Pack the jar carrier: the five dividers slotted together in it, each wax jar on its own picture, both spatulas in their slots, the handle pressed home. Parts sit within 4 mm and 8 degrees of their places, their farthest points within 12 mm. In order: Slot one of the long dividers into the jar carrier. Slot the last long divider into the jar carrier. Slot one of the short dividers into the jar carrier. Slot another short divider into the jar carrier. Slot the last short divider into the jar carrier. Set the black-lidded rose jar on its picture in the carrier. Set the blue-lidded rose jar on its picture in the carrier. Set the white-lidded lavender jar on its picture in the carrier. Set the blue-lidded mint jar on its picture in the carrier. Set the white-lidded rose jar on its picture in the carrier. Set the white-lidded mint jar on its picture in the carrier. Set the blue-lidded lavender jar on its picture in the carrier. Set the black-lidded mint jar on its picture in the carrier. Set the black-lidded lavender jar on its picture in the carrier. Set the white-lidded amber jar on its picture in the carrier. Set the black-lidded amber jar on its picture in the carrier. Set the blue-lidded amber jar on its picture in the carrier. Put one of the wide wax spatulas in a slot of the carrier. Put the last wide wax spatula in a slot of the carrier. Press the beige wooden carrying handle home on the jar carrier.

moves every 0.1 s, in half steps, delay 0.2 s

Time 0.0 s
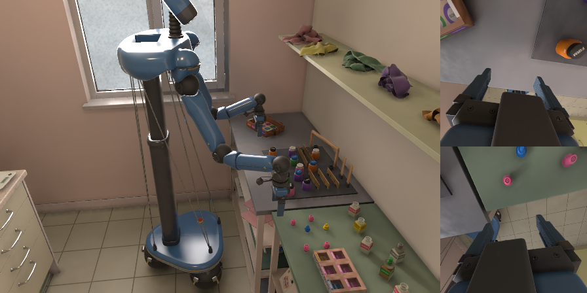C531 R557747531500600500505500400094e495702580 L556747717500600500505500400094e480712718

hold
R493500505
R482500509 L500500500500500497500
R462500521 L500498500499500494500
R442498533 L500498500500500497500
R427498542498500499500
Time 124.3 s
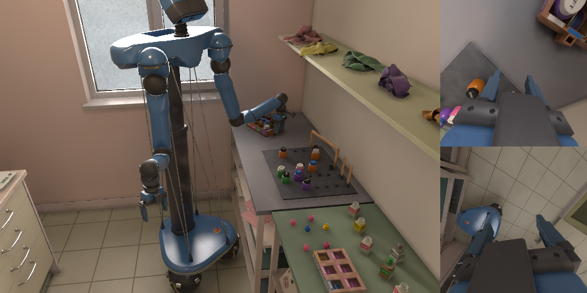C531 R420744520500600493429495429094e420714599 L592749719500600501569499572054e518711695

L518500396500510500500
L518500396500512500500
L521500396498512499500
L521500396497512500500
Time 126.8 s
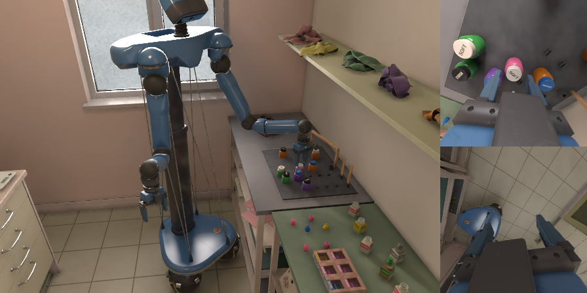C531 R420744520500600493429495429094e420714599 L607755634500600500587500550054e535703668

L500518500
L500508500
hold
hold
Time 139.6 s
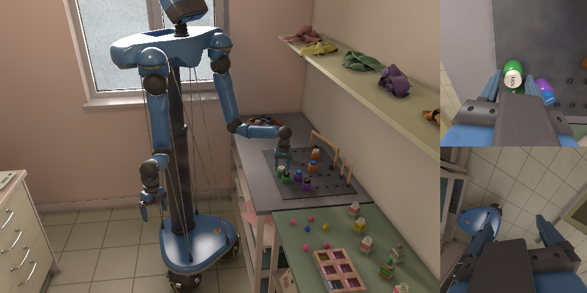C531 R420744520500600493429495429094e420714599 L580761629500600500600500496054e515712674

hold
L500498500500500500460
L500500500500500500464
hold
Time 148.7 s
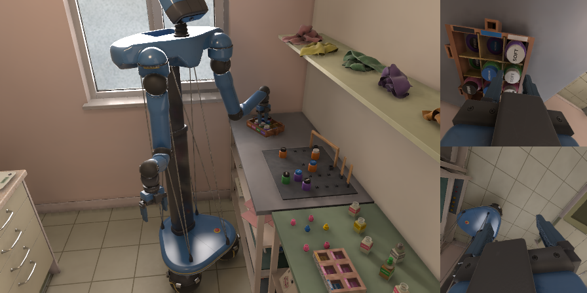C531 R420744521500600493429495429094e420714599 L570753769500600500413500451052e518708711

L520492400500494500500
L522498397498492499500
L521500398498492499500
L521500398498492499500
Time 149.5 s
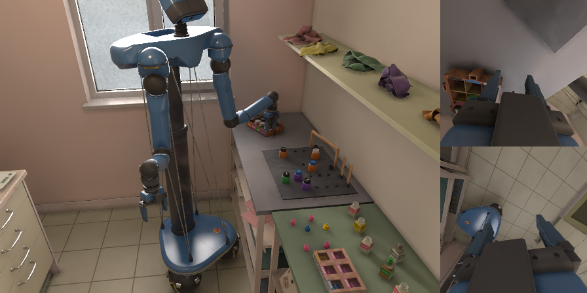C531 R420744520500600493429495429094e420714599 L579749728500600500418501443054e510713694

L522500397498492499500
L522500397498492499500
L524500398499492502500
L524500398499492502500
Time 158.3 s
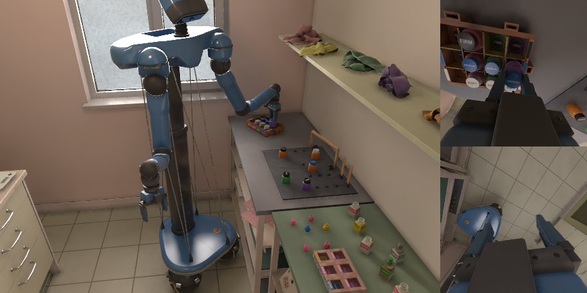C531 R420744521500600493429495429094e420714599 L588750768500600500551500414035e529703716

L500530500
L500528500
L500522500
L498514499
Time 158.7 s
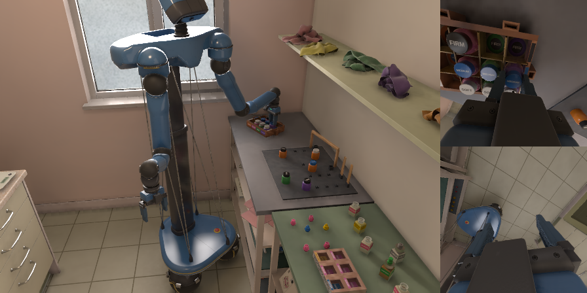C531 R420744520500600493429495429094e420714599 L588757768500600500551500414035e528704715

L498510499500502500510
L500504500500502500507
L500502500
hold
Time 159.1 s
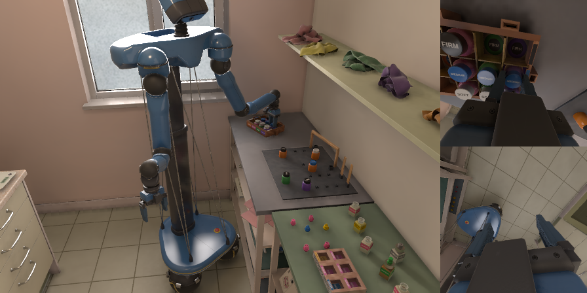C531 R420744520500600493429495429094e420714599 L588760768500600500550500414035e528704715

hold
hold
hold
hold
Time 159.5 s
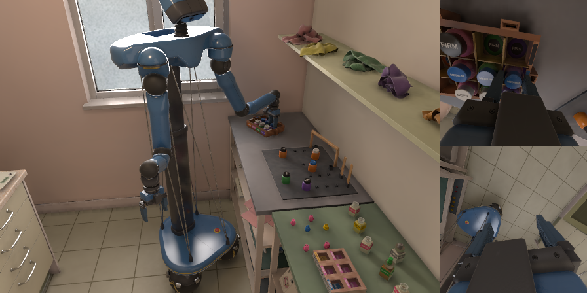C531 R420744521500600493429495429094e420714599 L588760768500600500550500414042e528704715

hold
L500484500
L500470497500500500512
L500462487
L498462470
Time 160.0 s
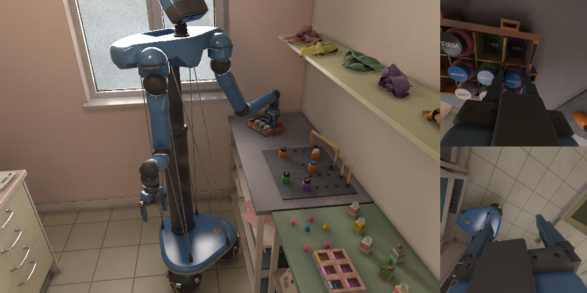C531 R420744520500600493429495429094e420714599 L588759768500600500550500414042e528704715

L498468442500498500500
L497476415
L497484399500498500500
L496492391
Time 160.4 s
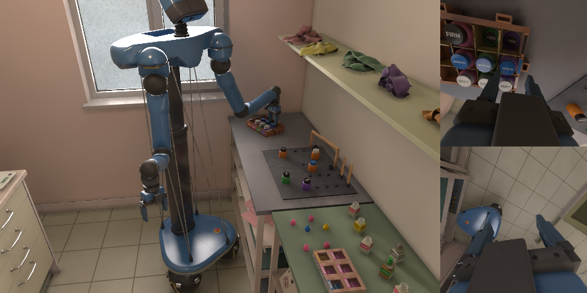C531 R420744521500600493429495429094e420714599 L588751761501600500551500414054e526706711

L497498389499496502500
L497500389
L497500389498496499500
L497502389498496499500
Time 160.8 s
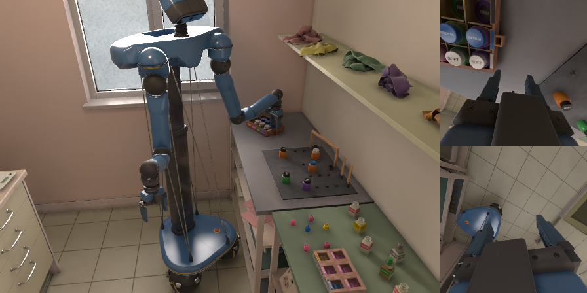C531 R420744520500600493429495429094e420714599 L587749738500600501552501415054e519710700

L497502389
L497500389498498499500
L497500389498496499500
L499500391
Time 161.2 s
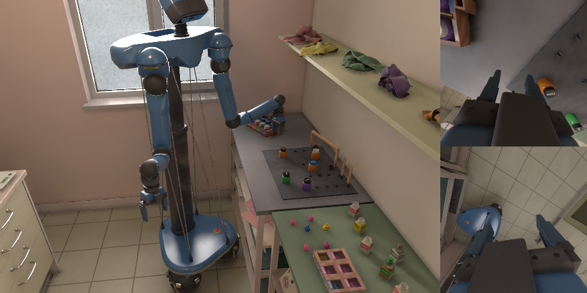C531 R420744520500600493429495429094e420714599 L587749713501600501554500416054e512713692

L500500389497496500500
L498500388
L497502389
L497502389500496500500
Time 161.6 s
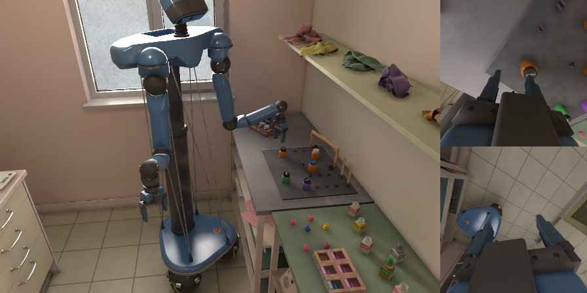C531 R420744520500600493429495429094e420714599 L586749689501600501557500418054e509713687

L500500389499496502500
L500500389499496502500
L498500388
L498500388497498500500
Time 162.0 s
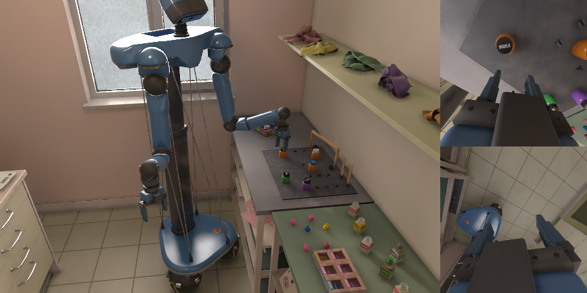C531 R420744520500600493429495429094e420714599 L585749664501600501559500419054e511713683

L498500388497496500500
L500500389
L499502396500498500500
L499504406
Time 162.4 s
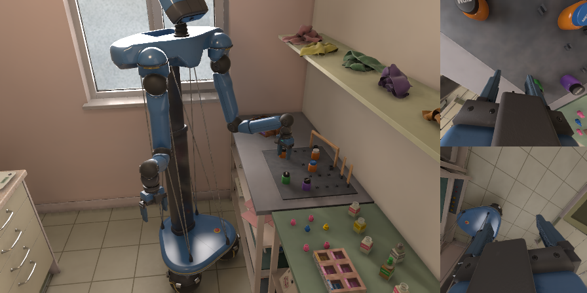C531 R420744520500600493429495429094e420714599 L584749640500600501561500420054e516711676

L499506425497498500500
L500508443
L501512464
L501512480
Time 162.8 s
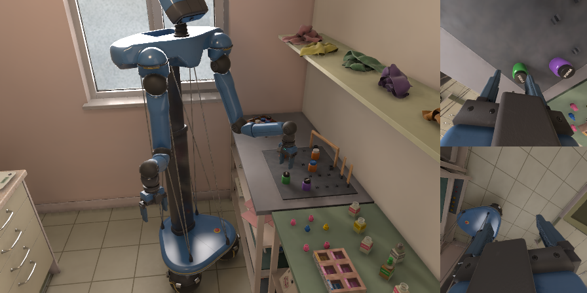C531 R420744520500600493429495429094e420714599 L584750620500600501562500421054e522708667

L499508492
hold
hold
hold
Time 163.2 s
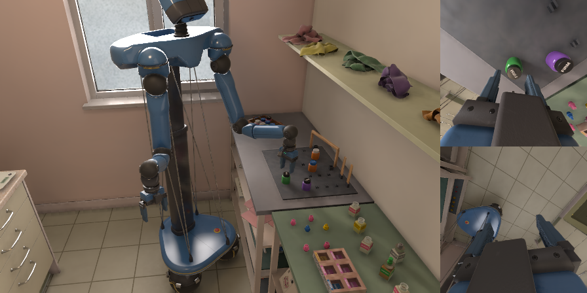C531 R420744520500600493429495429094e420714599 L584752614500600500562500422054e523707664

hold
L501510498
L500520497
L500528497
L500532500
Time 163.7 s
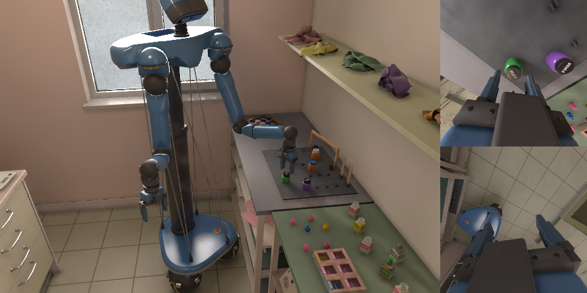C531 R420744520500600493429495429094e420714599 L584754614500600500562500422054e523707664

L500526500
L500518500
hold
hold
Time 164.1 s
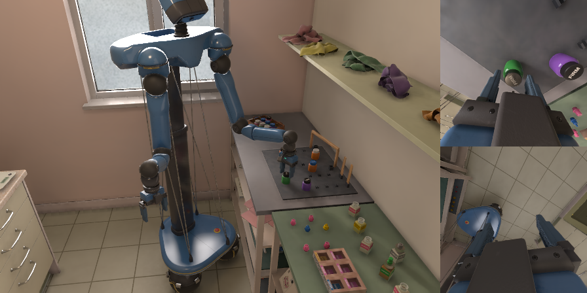C531 R420744520500600493429495429094e420714599 L584760614500600500562500422054e523707665

L500500500500500500460
L500500500500500500460
L500498500500500500460
hold
L500500500500500500460
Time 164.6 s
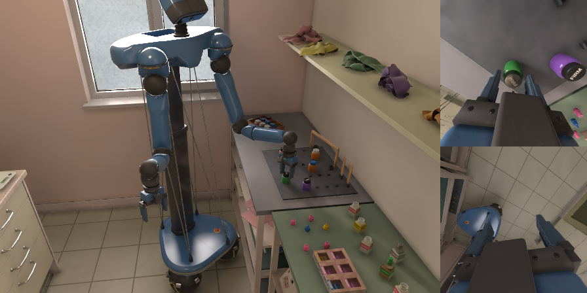C531 R420744520500600493429495429094e420714599 L584761614500600500562500422054e523707665

L500500500500500500464
hold
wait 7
L500486500
L500468503
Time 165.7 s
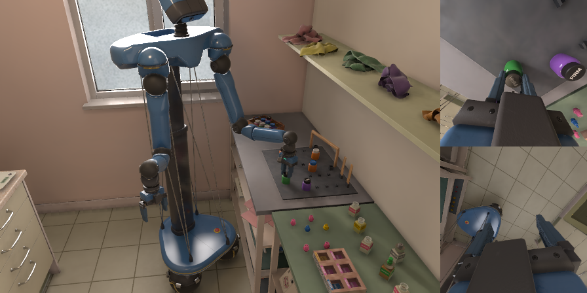C531 R420744520500600493429495429094e420714599 L584761614500600500562500422035e523707665

L501442514500504500500
L501422527500510500500
L502428542498520496500
L503446557496528492500
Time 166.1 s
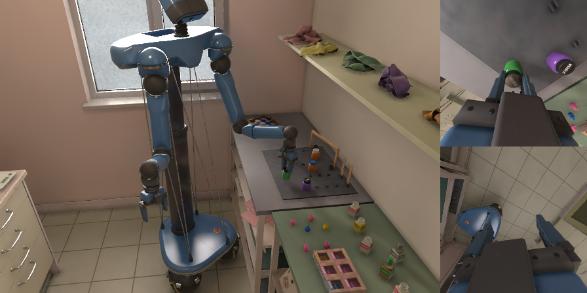C531 R420744520500600493429495429094e420714599 L584751616500600500560500420035e523707665

L504464568498530490500
L506474572496532489500
L508484576498534490500
L507490580502534491500
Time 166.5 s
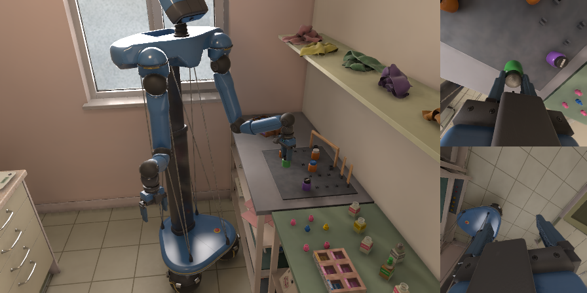C531 R420744520500600493429495429094e420714599 L585741628506600496542494409035e520710671

L506496582505536494500
L504498583505536494500
L504500583507534495500
L504500583508534496500
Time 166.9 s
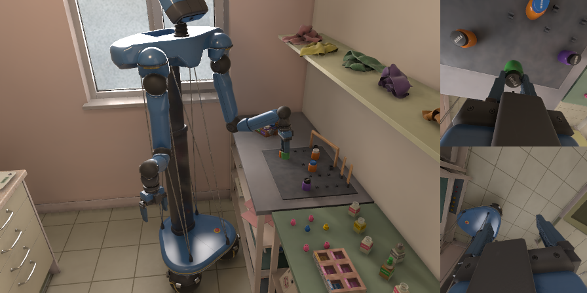C531 R420744520500600493429495429094e420714599 L587739646511599495516493401035e514712678

L504498583508536496500
L504498583508536496500
L505500586508536496500
L506500585510536498500
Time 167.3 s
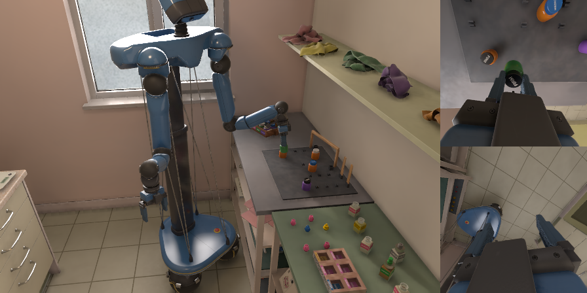C531 R420744520500600493429495429094e420714599 L587739665513599496489498401035e510713683

L504498583510534498500
L503498585510534500500
L503500585510536500500
L504500583510536500500
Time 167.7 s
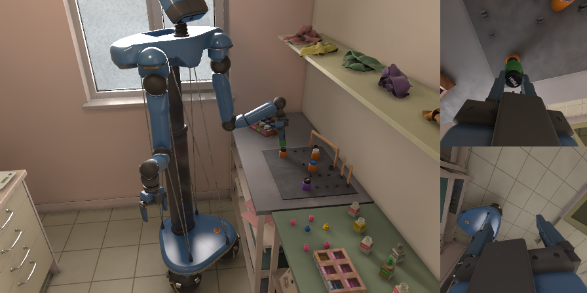C531 R420744520500600493429495429094e420714599 L589739684514599499463504407035e508714686

L504498583509534502500
L504498583509536502500
L504498583509536502500
L504498583507534504500
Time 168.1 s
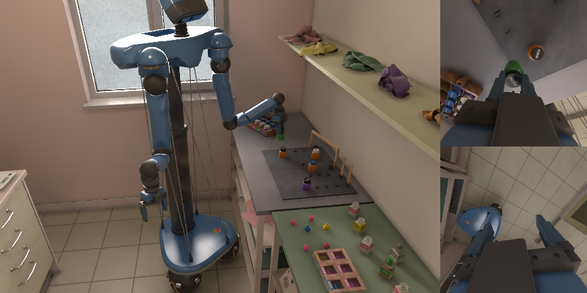C531 R420744520500600493429495429094e420714599 L589739702513599502440509421035e509713689

L501498584507536504500
L503498582507536504500
L504500583506536505500
L504498583505536507500
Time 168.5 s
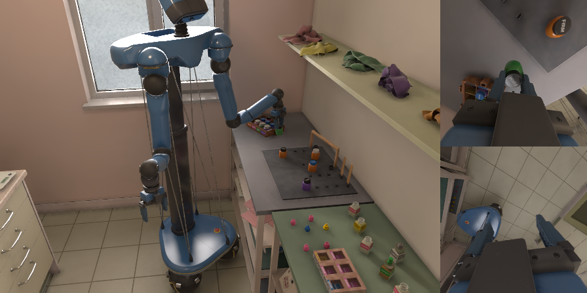C531 R420744520500600493429495429094e420714599 L590739721511599504420511441035e514712693

L503498582503536505500
L503498582502534507500
L501498581501534508500
L501498581499536507500
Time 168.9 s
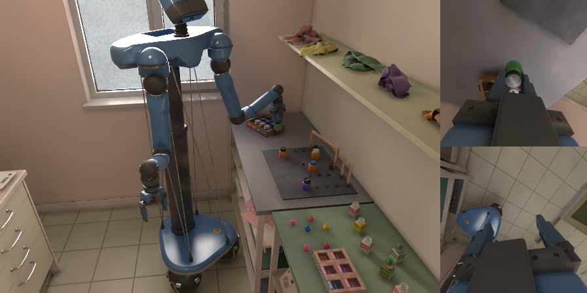C531 R420744520500600493429495429094e420714599 L591739739508600503407508465035e520710700

L501498581496536507500
L501498578496534507500
L502498579498534506500
L503498582500534503500
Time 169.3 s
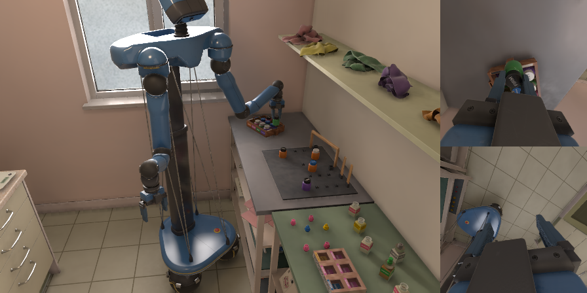C531 R420744520500600493429495429094e420714599 L591739757502600500400502491035e528705710

L504500583501530498500
L504502581501524498500
L501506568501516498500
L501508552
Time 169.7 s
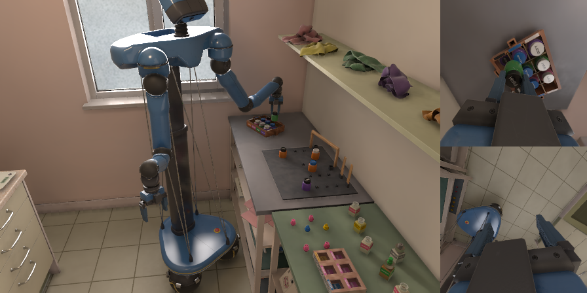C531 R420744520500600493429495429094e420714599 L592740775500600499401500515035e534699721

L502510533502502501500
L502510517
hold
L500500500
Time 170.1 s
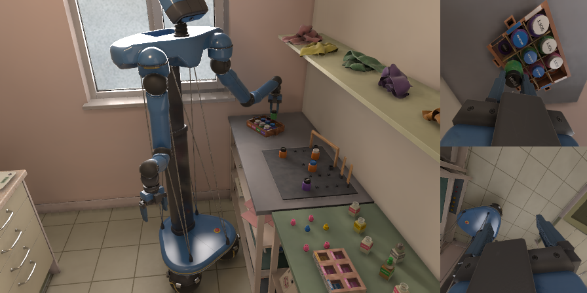C531 R420744521500600493429495429094e420714599 L592742786500600500402500520035e537693729

hold
hold
hold
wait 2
L497512500
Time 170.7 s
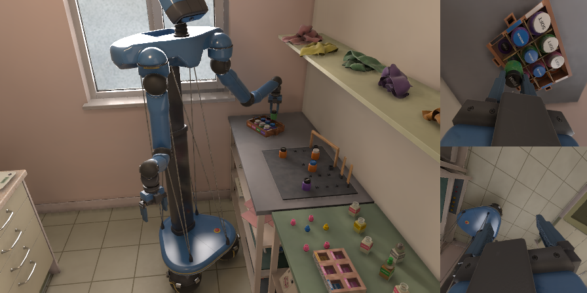C531 R420744521500600493429495429094e420714599 L592742786500600500402500520035e537693729

L496526499500500497500
L497532500
L499528502500500500500
L500526500
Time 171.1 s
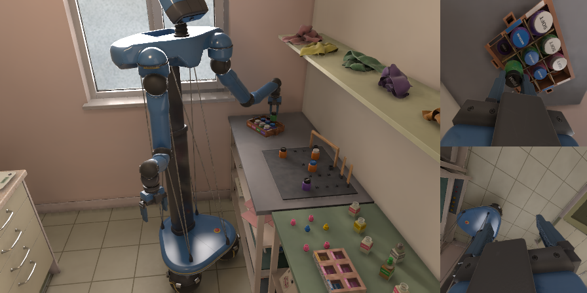C531 R420744520500600493429495429094e420714599 L592746786501600500402501520035e536693729

L500526500
L498530499
L500530500
L500528500
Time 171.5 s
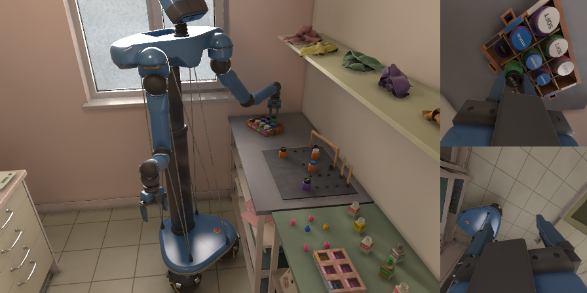C531 R420744521500600493429495429094e420714599 L592753786500600500402500520035e536693729

L500522500
L500514500
L500508500500500500510
L500504500500500500507
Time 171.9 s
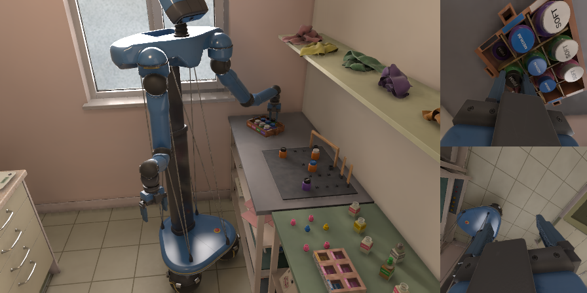C531 R420744521500600493429495429094e420714599 L592759786500600500402500520035e536693729

L498502499
hold
hold
hold
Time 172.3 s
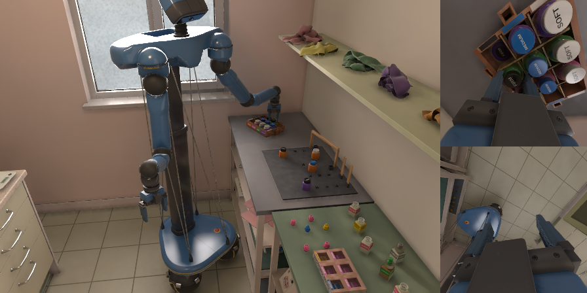C531 R420744520500600493429495429094e420714599 L592760786500600500402500520045e537693729

hold
hold
L500484500
L500470497500500500512
L502464488
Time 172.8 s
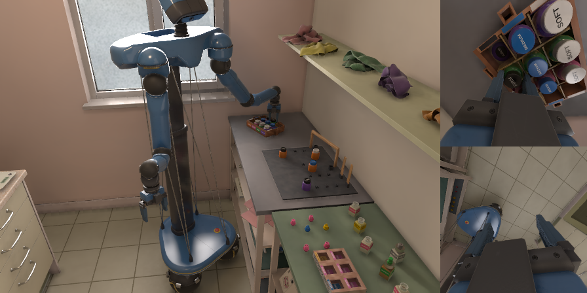C531 R420744520500600493429495429094e420714599 L592759786500600500402500520042e536693729

L503462471500498500500
L505468443500494500500
L507478415500488500500
L508486401500480500500
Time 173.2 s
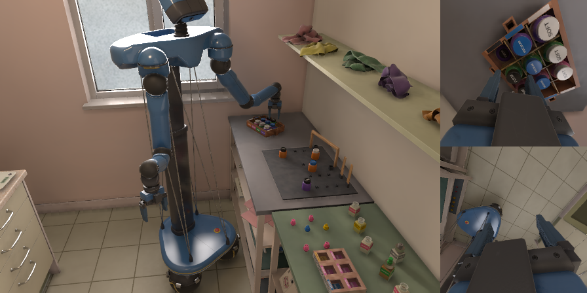C531 R420744521500600493429495429094e420714599 L592751782501600500402501519054e535695727

L509492394500474500500
L510496390499472502500
L510500390499472502500
L510502392498472499500
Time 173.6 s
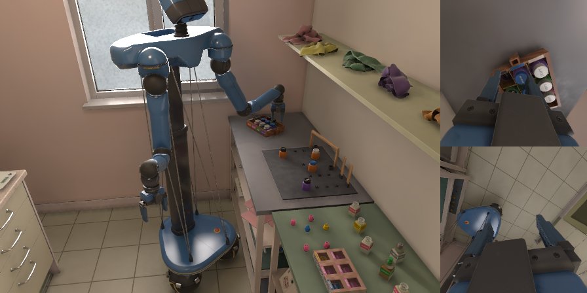C531 R420744520500600493429495429094e420714599 L594749759501600501400501503054e531703714

L510502392498472499500
L510500392499472502500
L509500391499472502500
L509500391498472499500
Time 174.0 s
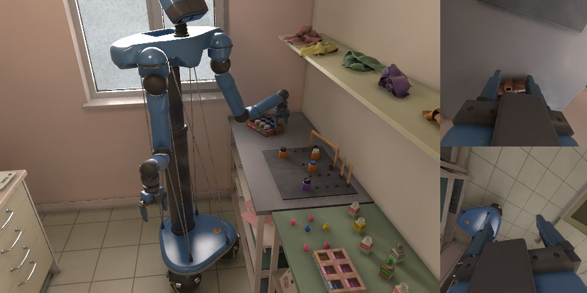C531 R420744520500600493429495429094e420714599 L597749735501600501402501481054e526708703

L509500391498472499500
L510498392499472502500
L512500391499472502500
L512500391498472499500
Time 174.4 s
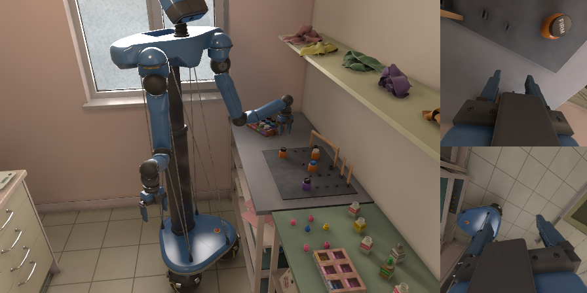C531 R420744520500600493429495429094e420714599 L599749711500600501408501461054e523710694

L510500392498472499500
L510500392500470500500
L510500392500470500500
L512498391497472500500
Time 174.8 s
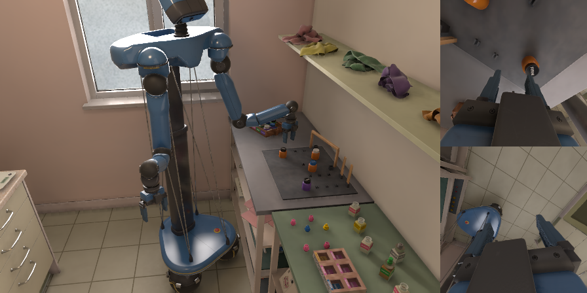C531 R420744520500600493429495429094e420714599 L601749687500600501419501442054e523710688

L510498392497472500500
L510500392498472499500
L510500392498472499500
L512498391500472500500
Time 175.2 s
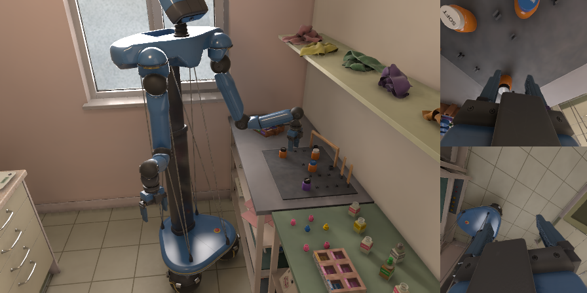C531 R420744520500600493429495429094e420714599 L603749663500600501433501426054e527709681

L512498391500472500500
L510500392497472500500
L510500392497470500500
L509498391500470500500
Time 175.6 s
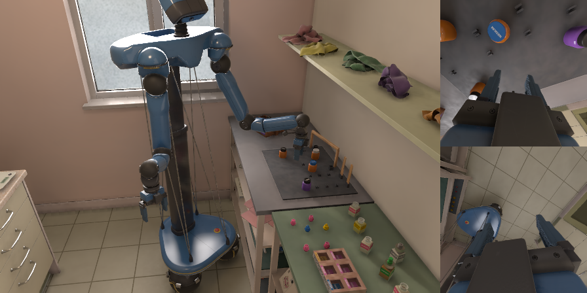C531 R420744520500600493429495429094e420714599 L605749638500600501451501413054e533705671

L509500394500472500500
L510502400498478499500
L508504411498484499500
L507506428498490499500
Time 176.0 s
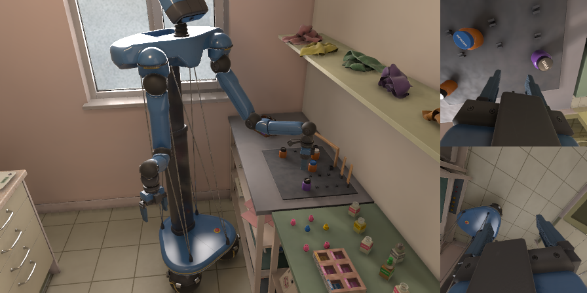C531 R420744520500600493429495429094e420714599 L608749615500600501470501404054e540698659

L506508445
L504510467
L502512481
L501508493
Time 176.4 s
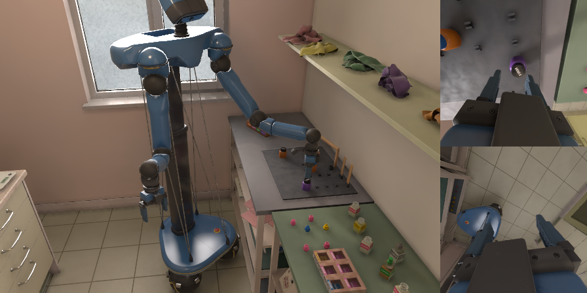C531 R420744520500600493429495429094e420714599 L609751600500600501476501403054e545690649

hold
hold
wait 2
L500510500
L498522499499498502500
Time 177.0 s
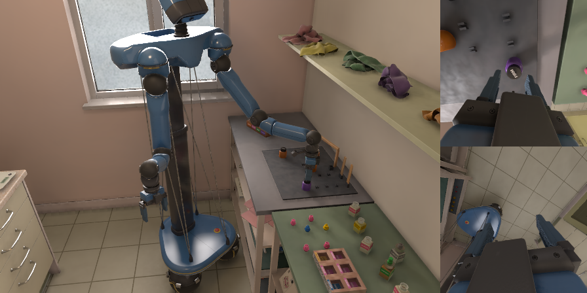C531 R420744520500600493429495429094e420714599 L609752598500600501476501403054e546688647

L498528499
L500532500
L500526500
L500518500
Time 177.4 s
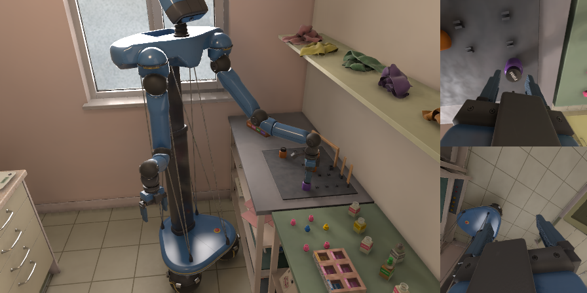C531 R420744520500600493429495429094e420714599 L609756598499600500477500403054e547687647

hold
hold
L500498500500500500460
L499500502500500500460
